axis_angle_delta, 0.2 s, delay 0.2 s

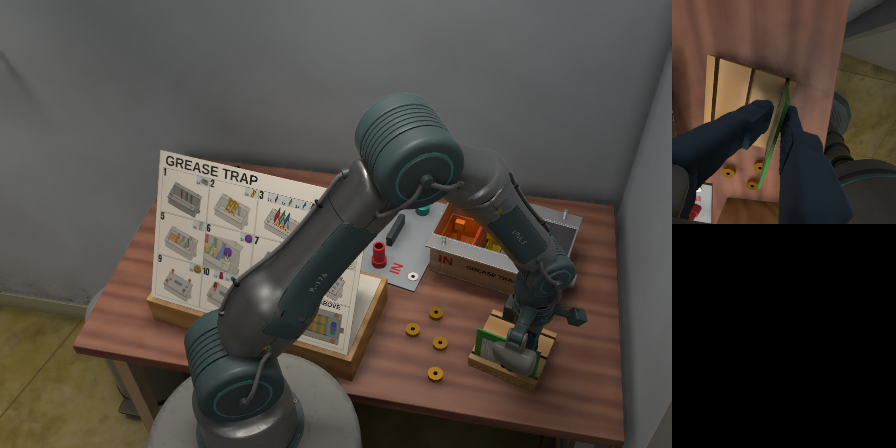R 88 -492 88, 1 0 -100, -75 66 -1, 14. Base. Camera -573 -78 1197, 69 -10 -72, -20 -98 -6

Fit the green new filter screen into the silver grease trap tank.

position: 0.3 -0.2 -0.2; rotation: -0.86 0.51 0.01 0.1; gripper: 0.0
base: 0.0 0.0 0.0
